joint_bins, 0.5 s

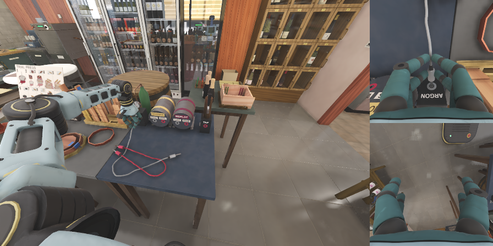R joints 2 129 16 98 -48 99 106, 384 -381 333, 0 0 -100, 0 100 0, 112, tips 19 -66 131, 19 66 131, -19 66 131, -19 -66 131. L joints 111 71 -122 69 -79 81 100, 475 544 68, -1 0 -100, -27 96 0, 1, tips 19 7 132, 19 -10 132, -19 -13 131, -19 12 131. Torso joints 670. Base. Head 27 40. Camera 128 39 530, 68 35 -64, 45 -89 0

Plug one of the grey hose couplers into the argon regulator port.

126 129 129 127 128 127 128 255 128 128 128 128 128 128 128 128 128 128 128 128 113 104 132 89 142 127 112 0 128 128 128 128 128 128 128 128 128 128 128 128 128 128 128 128 128 128
